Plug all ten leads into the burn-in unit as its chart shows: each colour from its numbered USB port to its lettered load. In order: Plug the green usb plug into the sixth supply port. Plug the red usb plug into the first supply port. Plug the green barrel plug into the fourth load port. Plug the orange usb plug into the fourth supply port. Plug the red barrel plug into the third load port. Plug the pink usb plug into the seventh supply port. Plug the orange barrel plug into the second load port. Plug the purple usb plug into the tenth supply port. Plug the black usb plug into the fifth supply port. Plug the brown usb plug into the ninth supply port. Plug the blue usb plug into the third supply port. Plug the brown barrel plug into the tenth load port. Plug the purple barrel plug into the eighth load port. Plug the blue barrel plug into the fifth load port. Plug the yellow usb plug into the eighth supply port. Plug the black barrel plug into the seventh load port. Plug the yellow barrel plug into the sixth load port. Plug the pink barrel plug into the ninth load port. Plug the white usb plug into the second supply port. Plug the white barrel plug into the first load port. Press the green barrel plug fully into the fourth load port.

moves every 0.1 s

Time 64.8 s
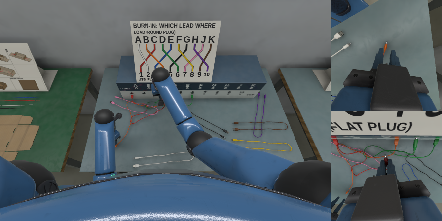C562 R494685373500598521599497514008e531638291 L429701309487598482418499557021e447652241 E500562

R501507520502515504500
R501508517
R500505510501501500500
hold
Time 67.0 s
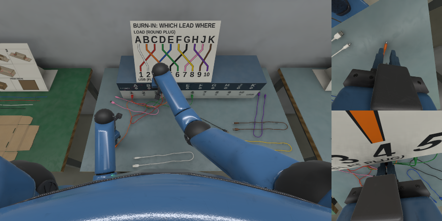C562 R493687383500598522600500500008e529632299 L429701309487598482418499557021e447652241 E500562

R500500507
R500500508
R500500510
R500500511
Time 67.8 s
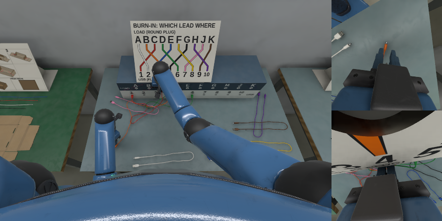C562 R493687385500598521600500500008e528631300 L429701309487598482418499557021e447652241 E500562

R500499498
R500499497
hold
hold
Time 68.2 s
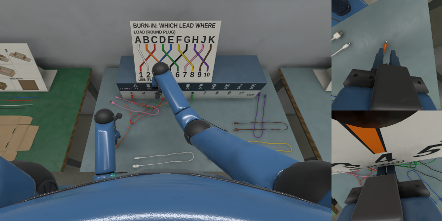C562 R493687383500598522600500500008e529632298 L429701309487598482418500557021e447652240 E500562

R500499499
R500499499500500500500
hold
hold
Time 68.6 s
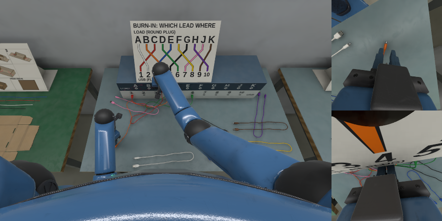C562 R493687384500597522600500500008e529632299 L429701309487598482418500557021e447652241 E500562

R500499500
hold
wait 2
R500499499500500500514
R500500499500500500513
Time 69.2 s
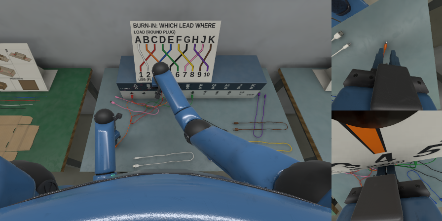C562 R493687384500598522600500500008e529632299 L429701309487598482418500557021e447652241 E500562

hold
hold
hold
R500499500
R500499500500500500505 L500499500500500500505
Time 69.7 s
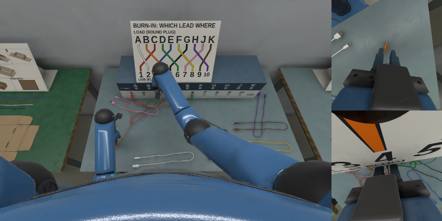C562 R493687384500598522600500500021e529632299 L429701309487598482418499557021e447652241 E500562

R504494497 L499494504502500501500
R510486493 L498486510506501501500
R520482488500497500500 L496482520507505500500
R528482484500494500500 L494483529505511498500
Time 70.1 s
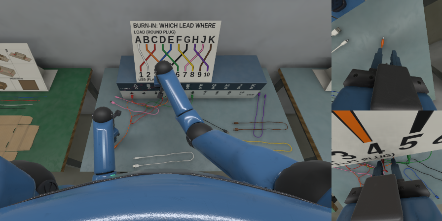C562 R498682381499597522600500502026e532635296 L428696314486598489420495559026e447652242 E500562

R535486480500489501500 L493485535502519497500
R539488478500484502500 L493488537501525496500
R541490476500482502500 L493491538500527495500
R541492475501481501500 L492492537500527496500
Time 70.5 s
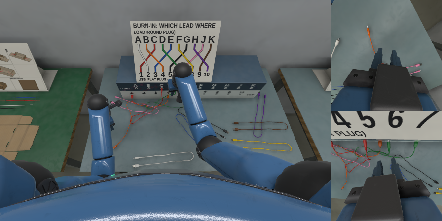C562 R514676372492597522597503523026e542643285 L424691330490599495444498583026e444651256 E500562

R541494474502480501500 L492492536499527496500
R540495473502480502500 L492493536499527496500
R540496472502481502500 L493494537498527495500
R540498472503481502500 L493495537497527495500
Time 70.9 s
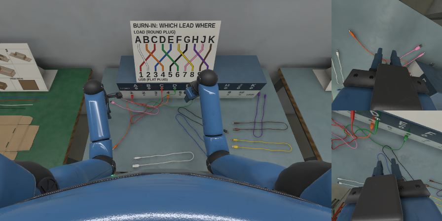C562 R530674362484596522588504548026e551648274 L421689344494600497478502597026e440648273 E500562

R539500471503481502500 L492496537498528495500
R537502469503482501500 L492496537499527494500
R534504469504482501500 L492497537500527494500
R531506469504483502500 L492498537503527495500
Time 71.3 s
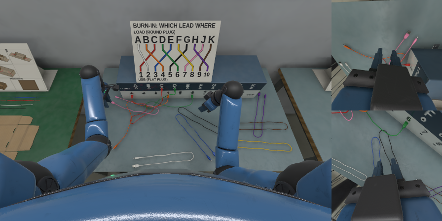C562 R548674347474594521568503573026e555651261 L417687363502600494525505597026e435641289 E500562

R525509471504487501500 L493499534504523497500
R518511474502492500500 L493500531503516498500
R511511478501496500500 L494502526502509499500
R506510482 L496504520
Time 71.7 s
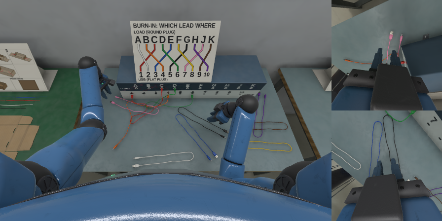C562 R557679335469593521557500582026e554652251 L414687377504600497549500587026e432633301 E500562

R503507489 L498504511
hold
R500500499 L500500500500500500500
hold
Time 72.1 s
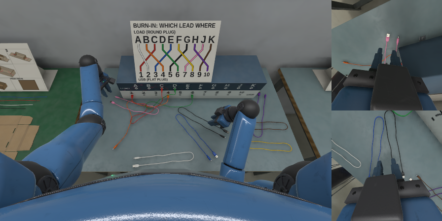C562 R558680332469593521557500582026e553652248 L414688379504600497550500587026e431631304 E500562

hold
R500500500
R500503500e500503500 L500503500e500504500
R500510500e500510500 L500510500e500511500
R500518500e500518500 L500518500e500518500
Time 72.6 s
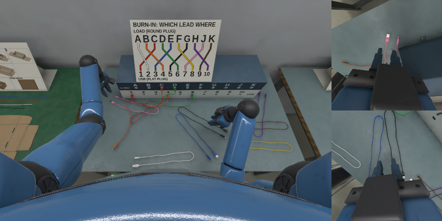C562 R558681333469593521557500582026e553652248 L414689380504600497549500587026e431631304 E500562

R500523500e500521499 L500523500e500521499
R500525500e500521499 L500524500e500521499
R500522500e500520499 L500522500e500521500
R500516500e500520501 L500516500e500520500
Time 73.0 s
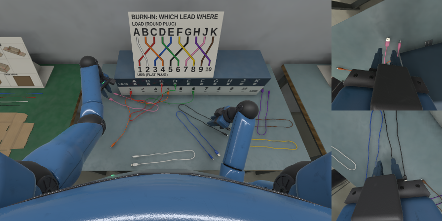C562 R558682332469593521557500582026e553652247 L414690379504600497549500587026e431631303 E500562

R500508500e501515502 L500508500e500515500
hold
hold
hold
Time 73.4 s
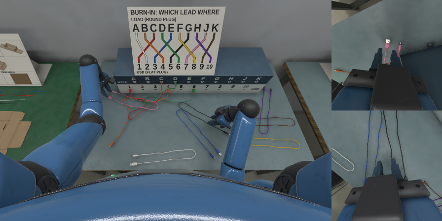C562 R558680333469593521557500582026e553652248 L414688380504600497549500587026e431631304 E500562

R500501499
hold
L500507500
L500517500500499500500
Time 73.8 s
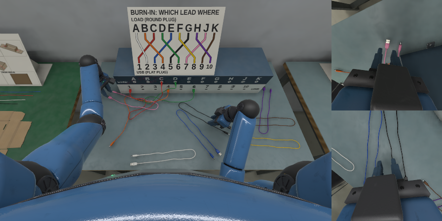C562 R558680332469593521557500582026e553652248 L414689380504600497549500587026e431631304 E500562

L500521500500498500500
L500520500
L500516500
L500512500
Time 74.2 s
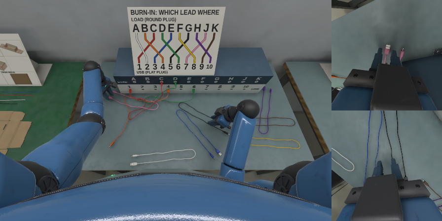C562 R558680332469593521557500582026e553652248 L414697380504600497548501588026e431631304 E500562

L500508500
L500506500
hold
L500502499
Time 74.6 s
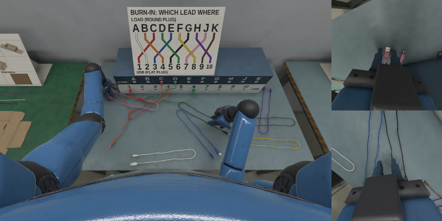C562 R557680333469593521557500582026e553652248 L414700380504600497548500588026e431630305 E500562

L500502499500500500474
hold
hold
hold
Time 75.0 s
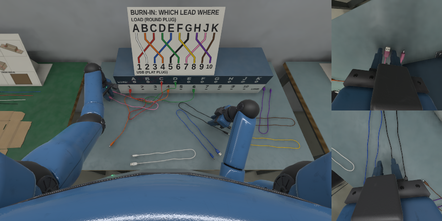C562 R557680332469593521557500582026e553652248 L414700380504600498548500588020e431630305 E500562

hold
hold
hold
hold
L500495492
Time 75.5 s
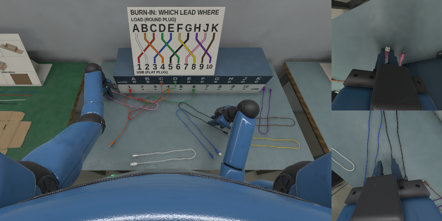C562 R557680332469593521557500582026e553652248 L414700380504600498548500588013e431630305 E500562

L502488483
L509483476500499500500
L517483470500498500500
L525485467500497500500
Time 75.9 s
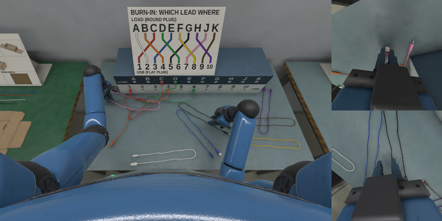C562 R558680332469593521557500582026e554652248 L418694370504600498547500588013e435639293 E500562

L530488467499496499500
L534491469499496499500
L536494471500496500500
L537497472500496500500
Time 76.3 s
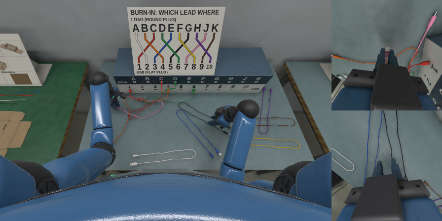C562 R558680332469593521557500582026e553652248 L430690358505600498542500591013e441646279 E500562

L538498473499496499500
L539499474499496499500
L539501475500496500500
L540503476500495500500
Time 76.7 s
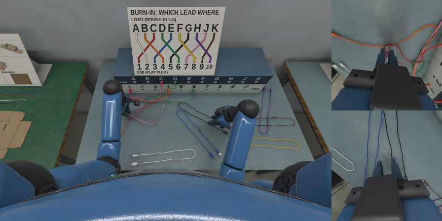C562 R558680332469593521557500582026e553652248 L449690345504600499536500593013e446650268 E500562

L540504478499495499500
L540506479499496499500
L540507479500496499500
L539509481500496500500
